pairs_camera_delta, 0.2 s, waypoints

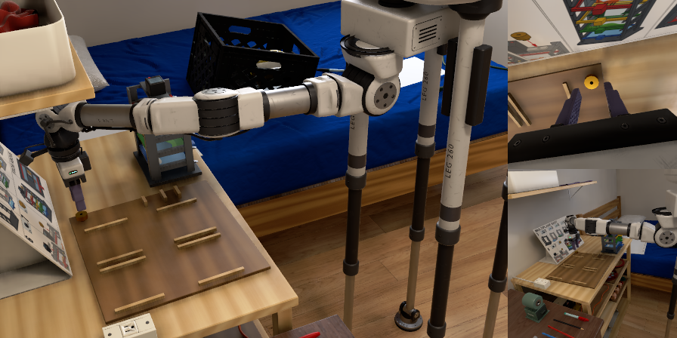R -407 72 1489, 8 85 52, -43 -44 79, 40. Base. Camera 878, -5 -85 -52

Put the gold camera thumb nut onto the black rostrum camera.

position x=+0 y=+6 z=+4 rotation rx=+0.0 ry=+0.0 rz=+0.1 | base forward=+0 left=+0 turn_left=+0.0
